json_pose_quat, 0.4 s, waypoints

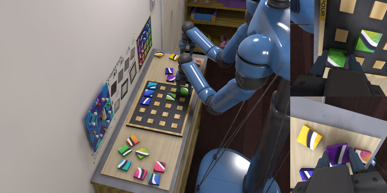R 451 -479 52, 0 0 -100, -91 -42 0, 50. L 396 -153 56, 0 0 -100, 100 1 0, 56. Base. Camera 162 1114 1299, 25 -66 -71, -95 -30 -6
{"right": {"position": [0.451, -0.479, 0.052], "rotation": [0.000, 0.842, -0.540, 0.003], "gripper": 0.050}, "left": {"position": [0.396, -0.153, 0.056], "rotation": [0.001, -0.704, -0.710, 0.002], "gripper": 0.056}, "base": [0.000, 0.000, 0.000]}

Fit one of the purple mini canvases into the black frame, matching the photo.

{"right": {"position": [0.469, -0.339, 0.059], "rotation": [0.000, 0.907, -0.421, 0.001], "gripper": 0.045}, "left": {"position": [0.417, -0.014, 0.058], "rotation": [0.000, -0.717, -0.697, 0.003], "gripper": 0.060}}
